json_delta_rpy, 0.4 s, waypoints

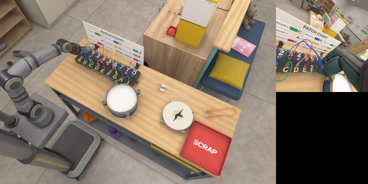R 517 -89 279, 6 11 -99, 82 -57 -1, 2, tips 12 30 104, 13 51 105, 5 38 53. Base. Camera 12 -745 1259, 39 22 -89, 49 -87 0

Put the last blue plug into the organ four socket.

{"arm": {"position": {"x": 85.7, "y": 14.7, "z": -9.1}, "rotation": {"roll": 11.3, "pitch": -8.2, "yaw": 14.0}, "grip": 0.00, "thumb": {"thumb_x": 2.8, "thumb_y": 23.7, "thumb_z": -11.2}, "index": {"index_x": 3.8, "index_y": -23.0, "index_z": -10.9}, "middle": {"middle_x": 0.0, "middle_y": 0.0, "middle_z": -0.1}}}
